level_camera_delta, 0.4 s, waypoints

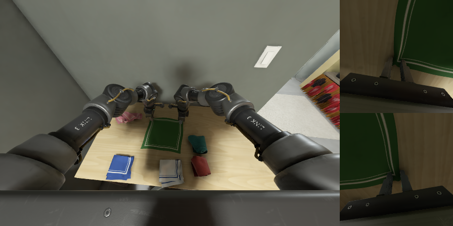R 83 709 478, 0 100 -1, 13 1 99, 22. L -136 709 505, 0 100 -1, -13 -1 -99, 21. Base. Head 0 52. Camera 1502, 0 79 61, 100 0 0

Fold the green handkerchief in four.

R499501492500500500484 L498501493500500500485 B500500500
